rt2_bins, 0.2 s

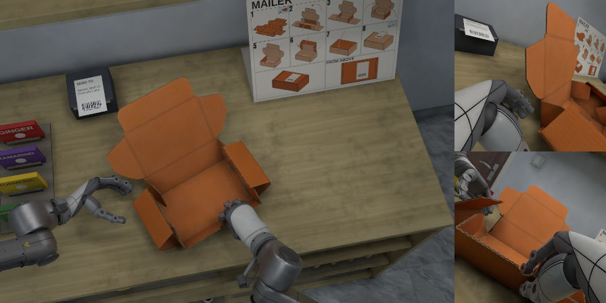R 528 -143 40, 39 18 -90, 86 28 43, 0, tips 17 42 134, 30 55 135, 6 57 134, -12 57 132. L 617 107 61, -31 -79 -52, -95 24 21, 71, tips 12 -8 134, 25 -95 136, 6 -95 135, -12 -95 131. Base. Camera 162 -68 1298, 40 -8 -91, -20 -98 0

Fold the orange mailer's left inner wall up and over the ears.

0 126 129 129 124 139 124 254 128 128 128 128 128 128 128 128 128 128 128 128 129 138 128 128 128 133 80 128 128 128 128 128 128 128 128 128 128 128 128 128 128 128
